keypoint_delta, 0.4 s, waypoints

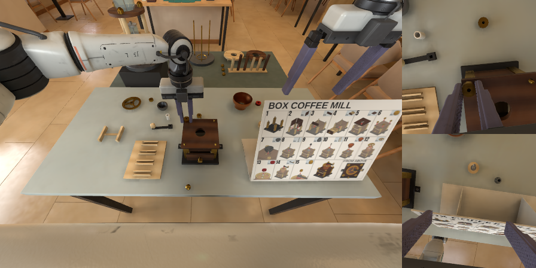R 299 237 319, 0 100 0, 100 0 0, 128. L -57 417 373, 0 100 0, 100 0 4, 22. Base. Head 0 54. Camera 539, 0 81 58, 100 0 0

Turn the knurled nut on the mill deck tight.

R500500500 L499500501501499468498499533 B500500500
